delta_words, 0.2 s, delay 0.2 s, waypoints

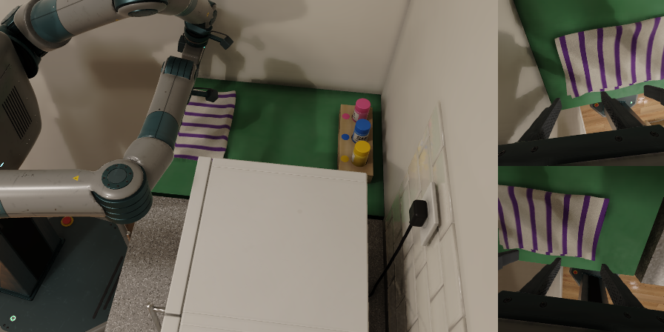R -196 1133 904, -16 98 8, -16 6 -99, 88. L -163 1134 1097, -18 98 -2, -16 -5 -99, 88. Base. Camera 2091, 1 82 58, 100 -1 0

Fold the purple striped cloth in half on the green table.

R right 23 up 68 near 5 tipnear 1 L right 22 up 69 near 13 tipaway 0 B500500500
